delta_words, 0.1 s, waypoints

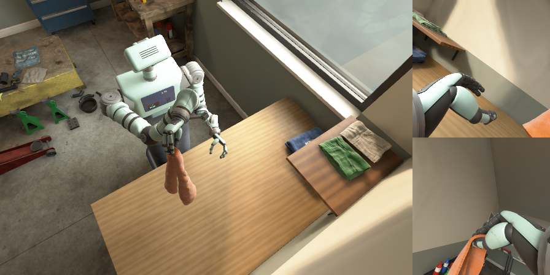R -98 667 312, -6 59 -80, -52 -71 -48, 0, tips 12 30 106, 19 40 105, 4 41 106. L 81 1053 480, -37 14 -92, -93 0 38, 45, tips 13 -11 104, 18 -68 105, 3 -68 105. Base. Camera 1342, 2 88 48, 100 -3 0

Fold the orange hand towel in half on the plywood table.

R left 1 away 1 tipnear 1 cw 4 tipright 3 open 1t503526489i496485493m500492496 L near 1 tipaway 0 open 1t500500500i500500500m501500500 B500500501
